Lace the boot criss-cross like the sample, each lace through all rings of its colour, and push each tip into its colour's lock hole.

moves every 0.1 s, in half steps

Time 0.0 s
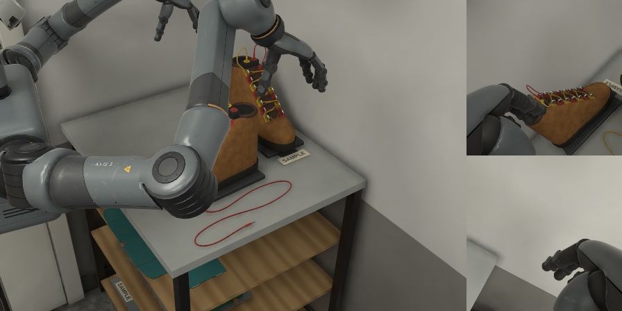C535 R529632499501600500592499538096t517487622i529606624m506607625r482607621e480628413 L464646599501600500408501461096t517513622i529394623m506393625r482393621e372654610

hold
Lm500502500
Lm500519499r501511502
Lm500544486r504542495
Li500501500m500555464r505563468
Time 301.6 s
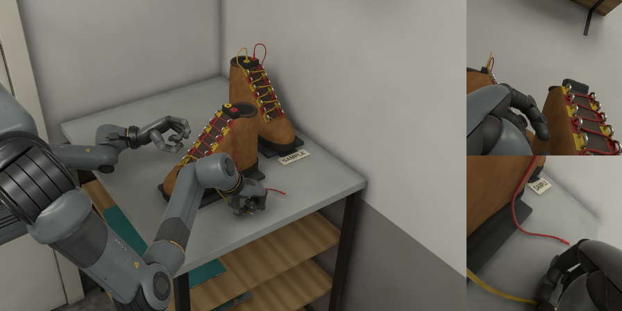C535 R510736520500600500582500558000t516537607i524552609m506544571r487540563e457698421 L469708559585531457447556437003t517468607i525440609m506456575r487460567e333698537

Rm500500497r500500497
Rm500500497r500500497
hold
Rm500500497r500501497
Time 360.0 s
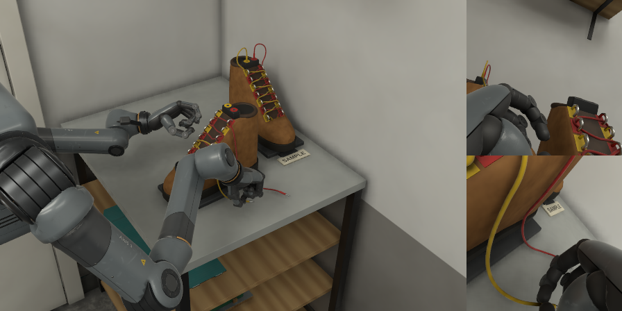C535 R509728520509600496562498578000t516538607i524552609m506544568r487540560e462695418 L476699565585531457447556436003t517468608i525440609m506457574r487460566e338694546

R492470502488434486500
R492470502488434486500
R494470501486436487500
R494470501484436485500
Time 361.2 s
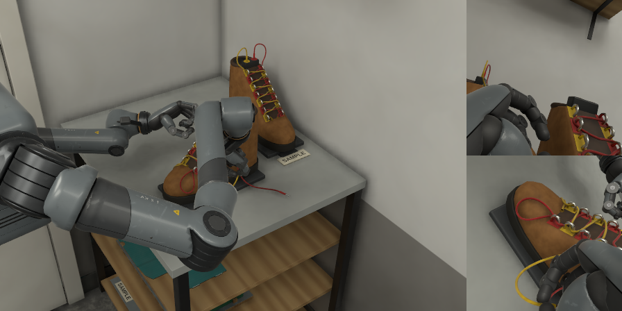C535 R505708522545589497437534570000t516538607i524552609m506544568r487540560e488666422 L477699565585531457447556436003t517468608i525440609m506457574r487460566e338694545

R485460508478436495500
R481460513480436495500
R475458516480436493500
R466462523482436492500t502505498i500494497m500500499r500501500
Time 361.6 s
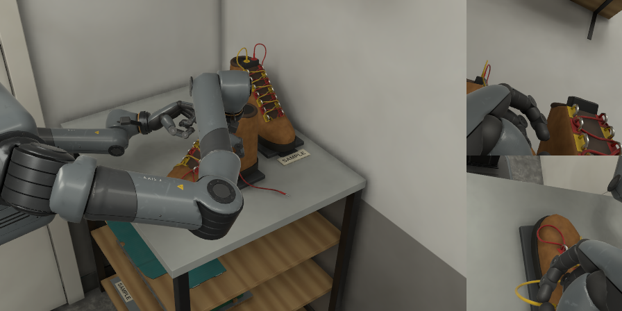C535 R500698526549587508414547519000t516538607i524552609m506544568r487540560e490658432 L477699565585531457447556436003t517468608i525440609m506457574r487460566e338694545

R456466531485438491500
R450474539488444493500t502506497i500493496m500501498r500501498
R449484545492452492500
R457496550495470495500t502507497i499492495m500500497r500501498
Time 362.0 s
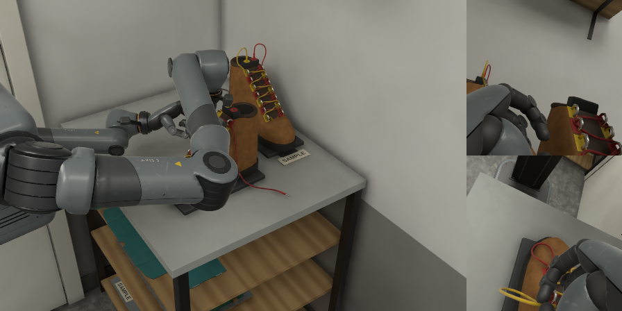C535 R489693535549585520417552481000t516538607i524551610m506545566r487542558e489652445 L476699565585531457447556436003t517468608i525440609m506457574r487460566e338694545

R467504551498486499500
R477506549500494500500
R486506543m500501499r500501499
R497502530
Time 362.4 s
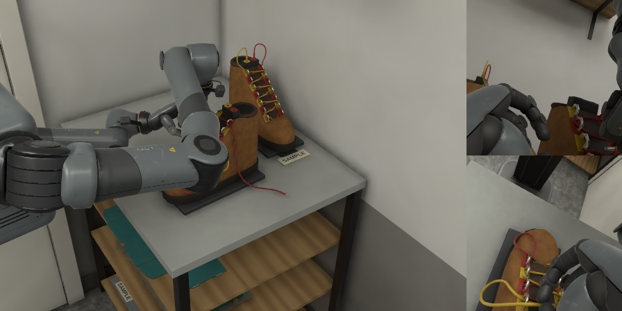C535 R485694545548585521418552477000t516538608i524551610m506545564r486543557e484651456 L476699565585531457447556436003t517468608i525440609m506457574r487460566e338694545

R504498517
R506500507
hold
hold
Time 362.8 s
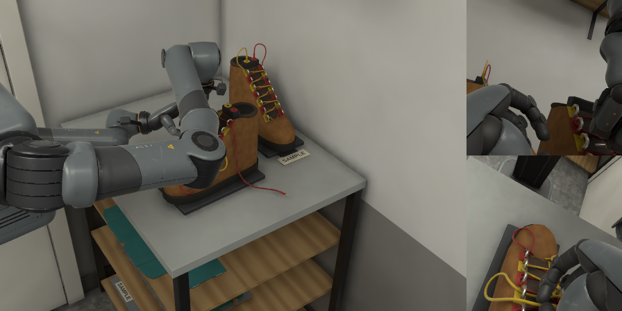C535 R486694547548585521418552477000t516538608i524551610m506545564r486543557e483650458 L477699565585531457447556436003t517468608i525440609m506457574r487460566e338694546

R500498500
hold
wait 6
R502502500
R502506500502498500500
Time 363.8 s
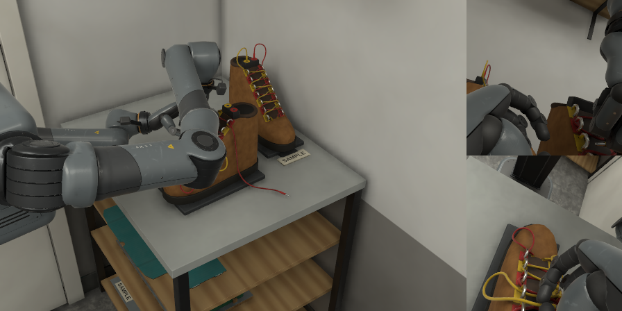C535 R486694547548585521418552477000t516538608i524551610m506545564r486543557e483650458 L476699565585531457447556436003t517468608i525440609m506457574r487460566e338694546

R502510500502498501500
R502510500502498501500
R504508501502498501500
R505500503
